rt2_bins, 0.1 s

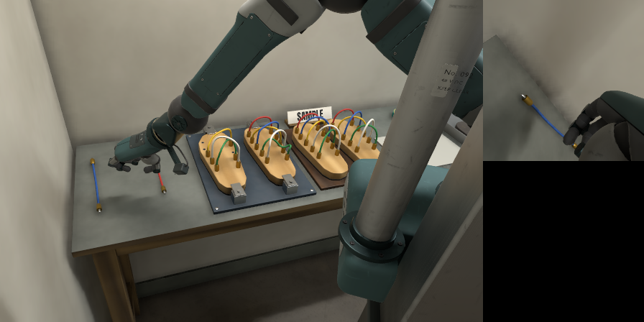R 126 651 71, 33 17 -93, -33 94 6, 16, tips 17 25 107, 17 68 108, 6 44 74. Base. Camera -436 279 612, 77 18 -61, 27 -96 6

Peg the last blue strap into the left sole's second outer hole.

0 118 141 125 130 122 137 221 128 129 128 128 129 128 128 128 129 128 128 128
